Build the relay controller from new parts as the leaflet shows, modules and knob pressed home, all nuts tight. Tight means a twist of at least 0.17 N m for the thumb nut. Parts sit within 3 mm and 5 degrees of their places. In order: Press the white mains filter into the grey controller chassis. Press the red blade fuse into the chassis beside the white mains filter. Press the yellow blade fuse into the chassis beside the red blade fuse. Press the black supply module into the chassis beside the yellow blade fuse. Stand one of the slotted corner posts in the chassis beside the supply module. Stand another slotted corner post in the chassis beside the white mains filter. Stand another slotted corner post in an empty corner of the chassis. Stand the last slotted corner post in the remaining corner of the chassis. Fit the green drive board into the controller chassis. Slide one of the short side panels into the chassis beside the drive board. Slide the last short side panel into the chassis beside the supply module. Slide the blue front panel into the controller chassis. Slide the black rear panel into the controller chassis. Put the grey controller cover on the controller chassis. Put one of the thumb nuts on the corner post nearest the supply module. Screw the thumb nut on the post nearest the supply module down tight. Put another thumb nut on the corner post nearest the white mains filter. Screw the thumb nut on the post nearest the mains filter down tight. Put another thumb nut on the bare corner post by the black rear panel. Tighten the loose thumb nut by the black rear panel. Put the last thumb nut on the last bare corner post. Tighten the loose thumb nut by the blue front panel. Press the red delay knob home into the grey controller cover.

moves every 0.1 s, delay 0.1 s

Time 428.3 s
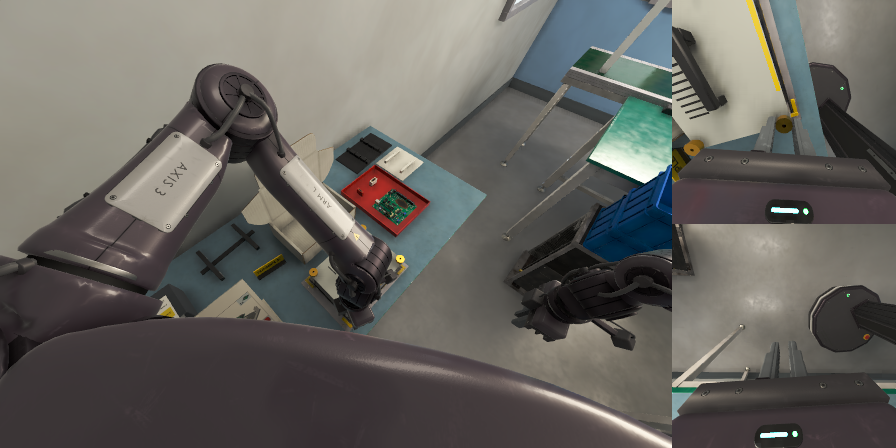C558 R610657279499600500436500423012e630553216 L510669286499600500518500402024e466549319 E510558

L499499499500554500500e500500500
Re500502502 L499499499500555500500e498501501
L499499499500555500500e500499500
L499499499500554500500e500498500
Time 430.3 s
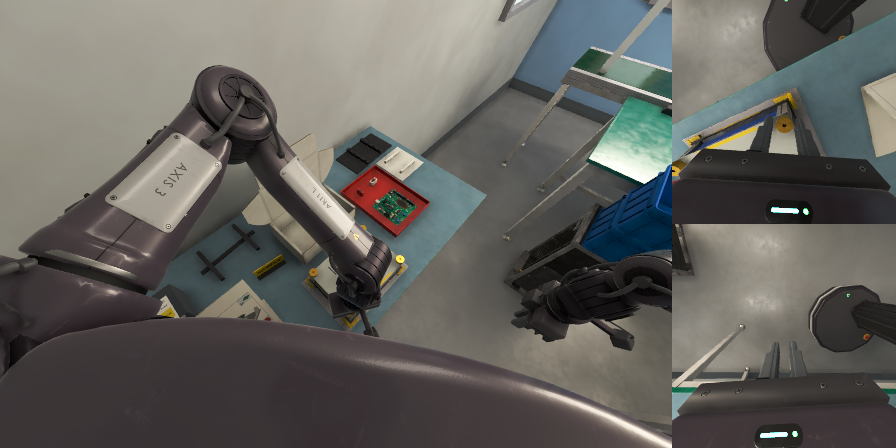C558 R610657278499600500436500423012e630553216 L510669286500600500410500456031e464551319 E510558

L499499499501446500500
L499499499501446500500
L499500499500446500500
L499500499500446500500
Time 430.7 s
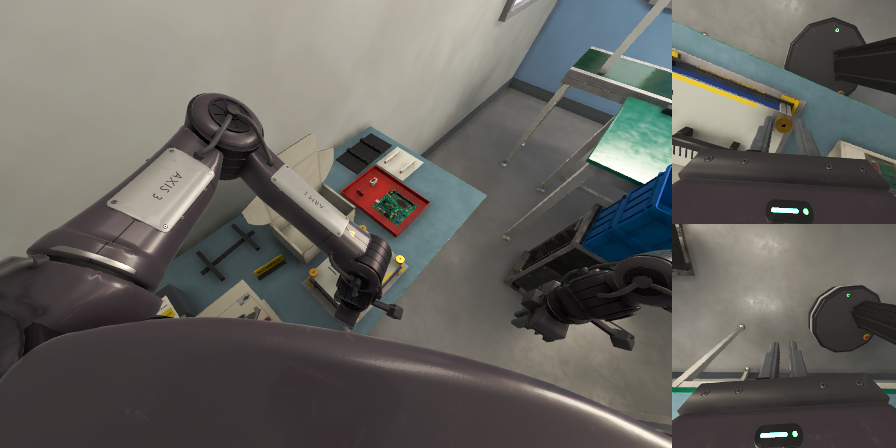C558 R610657278499600500436500423012e630553216 L510669286499600500472500404031e458560320 E510558

L499500499501447500500
L499500499501447500500
L499499500500446499500
L499499500500446499500
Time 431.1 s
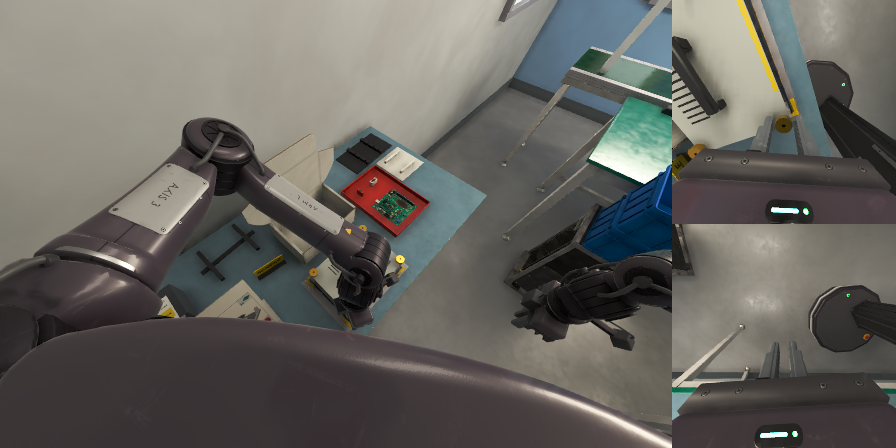C558 R610657278499600500436500423012e630553216 L510669286500600500551500414031e452568319 E510558

L499500499500446500500
L499500499500446500500e496513496
L499499499500446500500e501502499
L499499499500447500500
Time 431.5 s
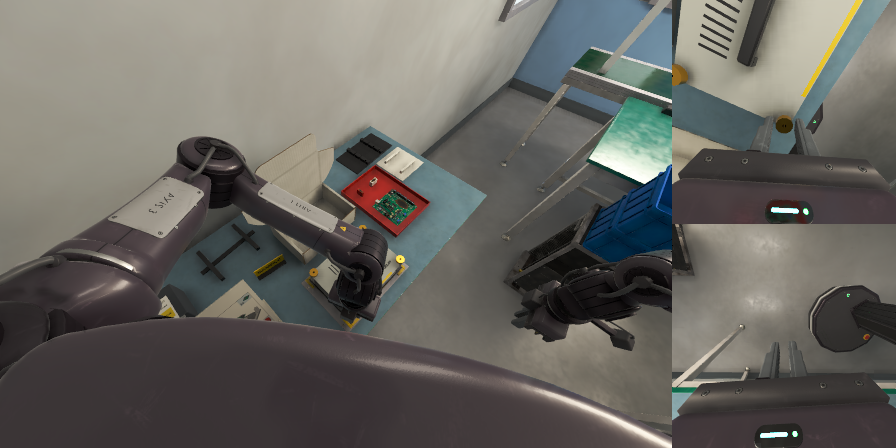C558 R610656278499600500436500423012e630553216 L510668286500600499598500479031e450572318 E510558

L500500499500447500500e499501500
L499500499500446500500e502499500
L499499500500446500500e502498500
L499499499500446500500e500500500
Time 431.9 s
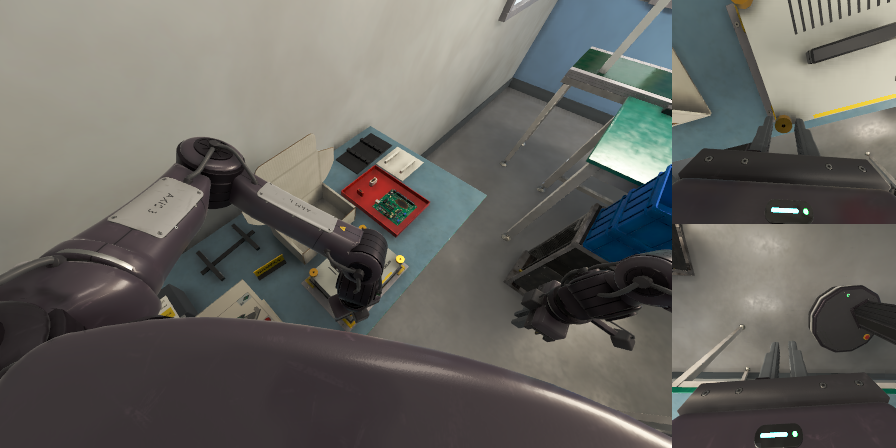C558 R610656278499600500436500423012e630553216 L510669286500600499582500558031e449573318 E510558

L499500499500446500500e502499500
L499500499500446500500e501501500
L499499499500446500500e499504499
L499499499500446500500e499501500
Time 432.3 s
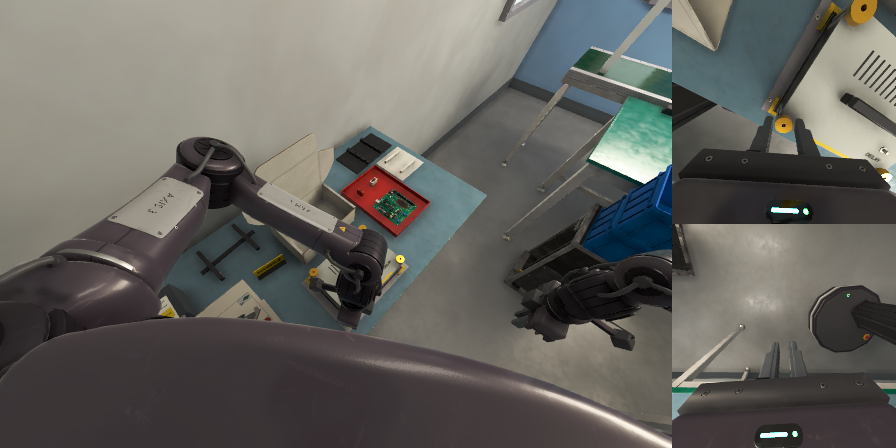C558 R610656278499600500436500423012e630553216 L510668286501600500513500599031e449573318 E510558

L498500500500446500490e501499500
L499500500500446500500e502499500
L499500499500450500500
L499499499500468500500
